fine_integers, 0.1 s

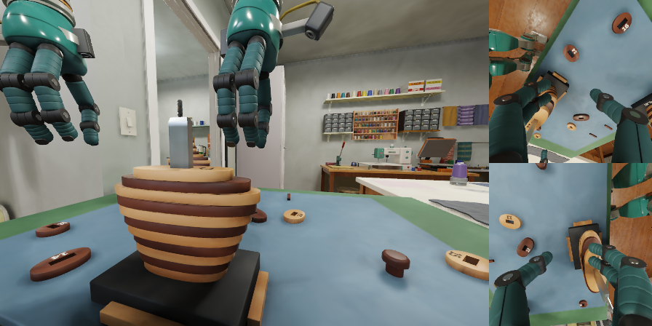R 405 -11 1053, -1 3 -100, -93 37 2, 54, tips 0 -36 146, 12 35 146, -12 35 147. L 422 233 1057, 2 -16 -99, 94 33 -3, 59, tips 0 39 145, 12 -37 147, -12 -37 146. Base. Head 0 5. Camera 194 0 1034, 100 0 -9, 0 -100 0
40497,-1077,105255,-17643,25890,450,5429,0,-3625,14566,1151,3493,14637,-1151,3535,14678,42163,23338,105698,17419,24744,-1778,5911,0,3875,14537,1152,-3750,14708,-1151,-3742,14649,0,0,0,-3,873

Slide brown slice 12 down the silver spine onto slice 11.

46675,-3888,103914,-14575,27747,301,5387,0,-3598,14564,1151,3456,14634,-1152,3497,14675,42243,23347,105626,17432,24757,-1789,5968,0,3917,14536,1152,-3797,14710,-1152,-3778,14625,3,11,0,-3,903
